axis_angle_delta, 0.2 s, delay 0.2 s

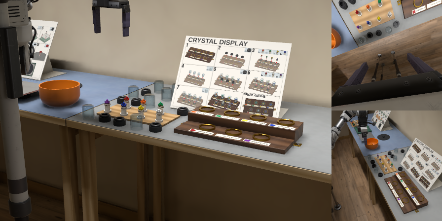R 545 -109 1141, 0 0 -100, 0 -100 0, 110. Base. Camera -591 -1165 1355, 77 57 -29, 60 -80 0

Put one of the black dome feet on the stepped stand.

position: 0.6 0.9 -1.1; rotation: -0.01 -0.01 -1.00 1.5; gripper: 7.0
